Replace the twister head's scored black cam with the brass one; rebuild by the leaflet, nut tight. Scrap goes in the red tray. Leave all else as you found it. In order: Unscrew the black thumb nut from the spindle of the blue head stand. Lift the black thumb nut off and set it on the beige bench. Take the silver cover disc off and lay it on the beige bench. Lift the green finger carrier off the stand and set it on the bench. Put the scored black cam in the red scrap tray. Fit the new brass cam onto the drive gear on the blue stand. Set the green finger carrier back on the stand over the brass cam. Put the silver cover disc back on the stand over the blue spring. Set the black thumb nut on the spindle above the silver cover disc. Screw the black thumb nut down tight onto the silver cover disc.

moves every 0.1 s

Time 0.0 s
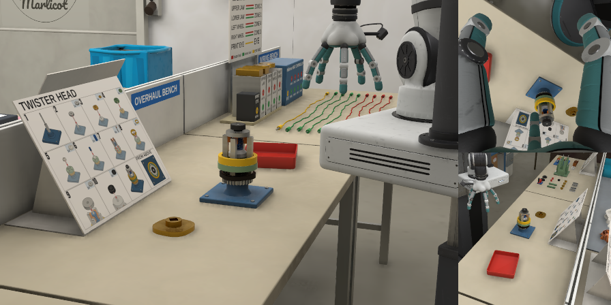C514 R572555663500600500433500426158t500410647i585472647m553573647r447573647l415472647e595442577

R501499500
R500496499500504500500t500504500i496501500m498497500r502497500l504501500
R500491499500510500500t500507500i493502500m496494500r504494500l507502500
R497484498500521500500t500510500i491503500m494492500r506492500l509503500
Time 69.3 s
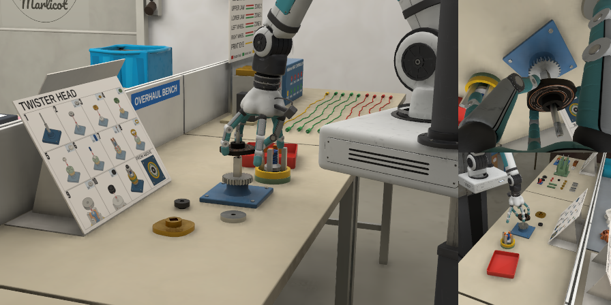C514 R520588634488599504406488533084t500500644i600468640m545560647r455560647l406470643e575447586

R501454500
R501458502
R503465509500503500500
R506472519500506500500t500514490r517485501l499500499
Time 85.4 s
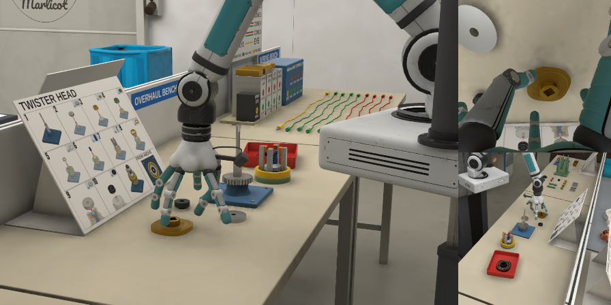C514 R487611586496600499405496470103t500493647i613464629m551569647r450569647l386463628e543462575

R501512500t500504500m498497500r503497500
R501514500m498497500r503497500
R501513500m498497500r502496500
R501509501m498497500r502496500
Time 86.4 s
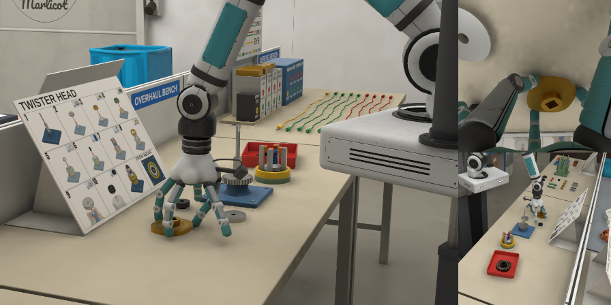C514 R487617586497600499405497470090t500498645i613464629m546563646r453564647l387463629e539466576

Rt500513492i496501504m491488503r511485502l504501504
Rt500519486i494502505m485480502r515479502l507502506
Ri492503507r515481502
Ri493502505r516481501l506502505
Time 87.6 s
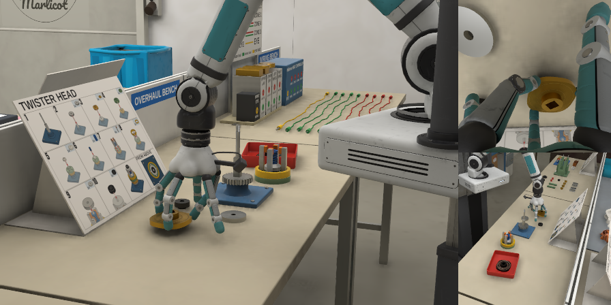C514 R486612586497600499404497472086t500501644i595469643m545560647r455561647l402468641e542463575

R503453503500507501500
R504448505500509501500m484485501
R506447507500510501500
R509447511500510501500
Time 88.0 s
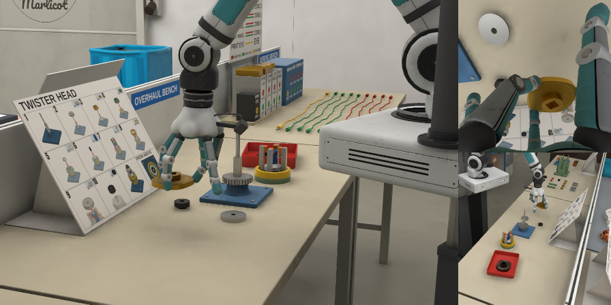C514 R488593587497600499402497483086t500501644i595469643m545560647r455561647l404468642e557452573

R512449515500511501500
R516453521500512501500
R520458527500512501500t500514490m483485501r517484501
R525468533500511500500
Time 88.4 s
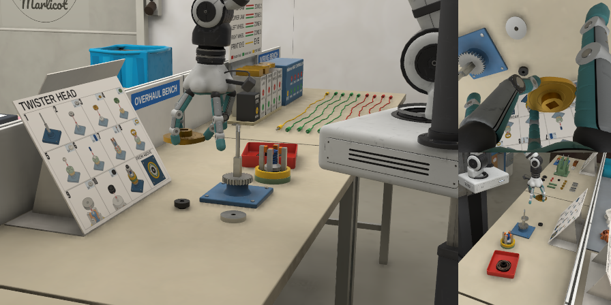C514 R493573595496600500400496500086t500501644i595469643m545560647r455561647l404468642e573445571

R529477537500510500500
R531487540500510501500
R532494542500509501500
R532499543500509501500
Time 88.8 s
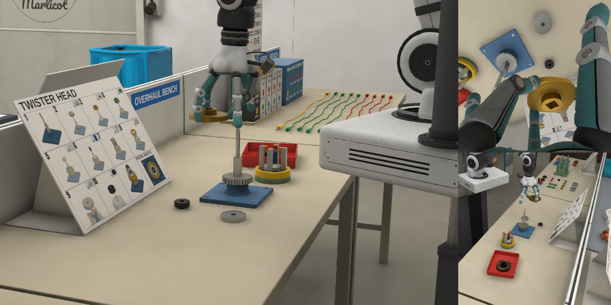C514 R507565614495600500402495517086t500501644i595469643m545560647r455561647l404468642e582443573

R532502542501509500500
R529504537501508500500
R524506531501507501500
R517508521501506501500
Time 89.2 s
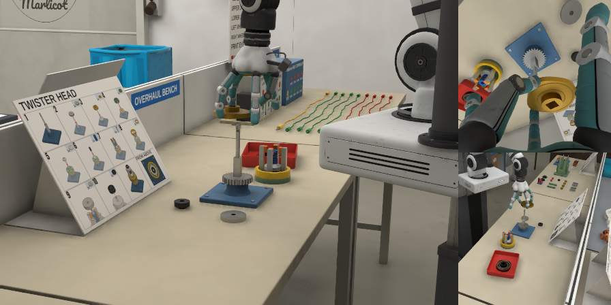C514 R518567631495600500405495529086t500501644i595469643m545560647r455561647l404468642e583443577

R509508511501504500500t500513491m483486501r518485501
R504504504
hold
R502498500501500502500
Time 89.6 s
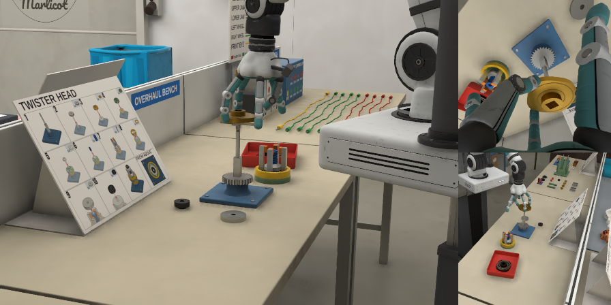C514 R520570634496600501406496533085t500501644i595469643m545560647r455561647l404468642e582444579

hold
hold
R500502500
R500509499
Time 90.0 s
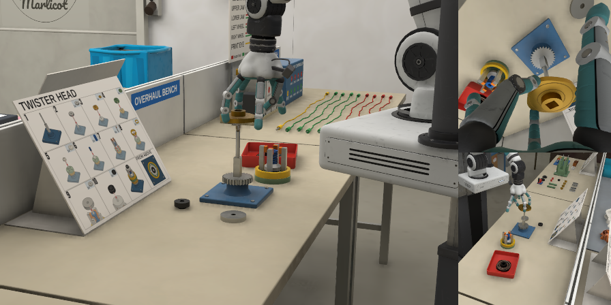C514 R521570634495600502406495533085t500501644i595469643m545560647r455561647l404468642e582444579

R501520499t501513491m483487501
R501529500
R501532500
R501531499
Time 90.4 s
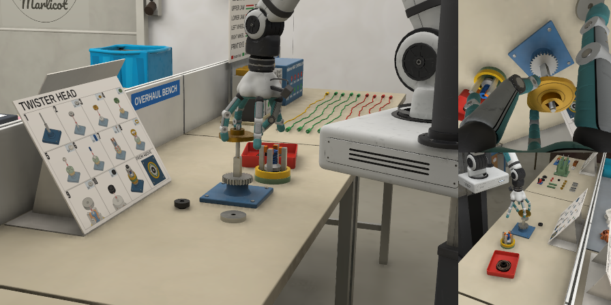C514 R520583634495600501406495533085t500501644i595469643m545560647r455561647l404468642e575447585

R502523499
R502514499t501512492m482488501r518486501
R502507500
R502506500
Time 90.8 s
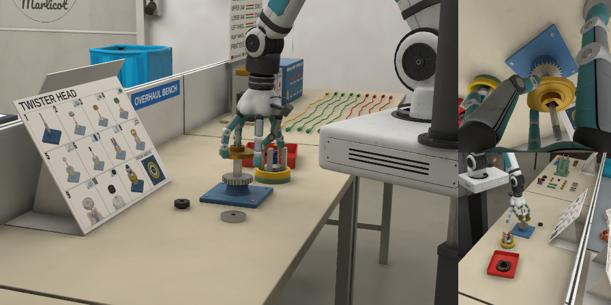C514 R520591634495600501406495533085t500500644i595469643m545560647r455561647l404468642e571450589

R501506500
R501507500501500503500
R501509500502500505500
R502511500502500505500
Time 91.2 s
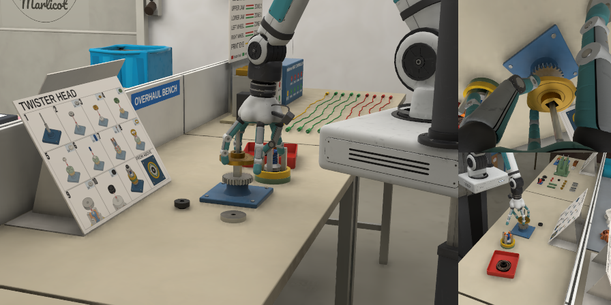C514 R520596634492600502406492533085t500500645i595469643m545560647r455561647l404468642e569451591

R502514500502500504500
R501516500
R501515500t501511493r519486501
R501511500
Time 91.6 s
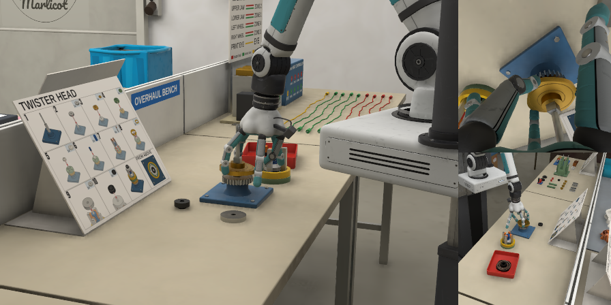C514 R521602634489599504406489533086t500501644i595469643m545561647r455561647l404468642e566453594

R501509500
R501507499
R501505500
hold
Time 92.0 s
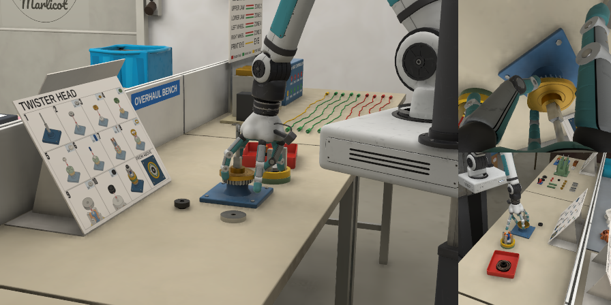C514 R521605634489599504406488533086t500501644i595469643m545561647r455562647l404468642e565455596

Rt501509494
hold
R500502499t501508495m483487501r518485501
Rt501494503i503499498m486491502r515490502l502501501
Rt500465511i498501501m495498503r506497503l505502503
Rt500433510m500504502r498506502l508503504
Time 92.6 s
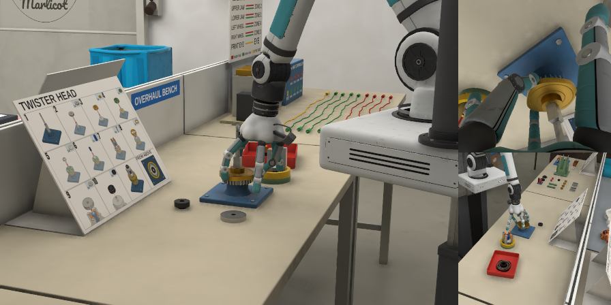C514 R520605634489599504406488533087t500497646i595469643m545560647r455561647l405469643e564455596

R502501499499500499500t500422499i493502502m505509500r493511499l509503503
Rt500446493i498500500m505508499r493510498
Rt500474493m506508498
Rt500488495i499500499
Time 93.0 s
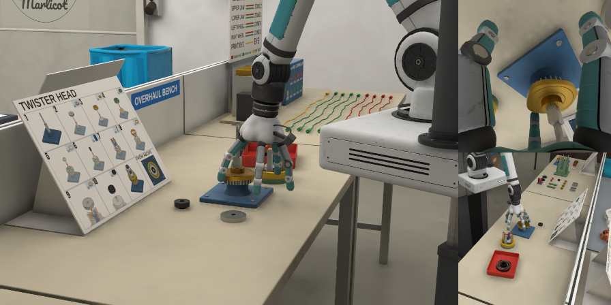C514 R520606634489599504406488533157t500415649i588471646m550570648r448572647l415472646e564455596

Ri498501500
R501498500t500502498i496501500m500499499r501499500l502501500
R501493500t500508500i494502500m497496500r503496500l506502500
R501484500t500511500i492503500m495493500r505493500l508503500
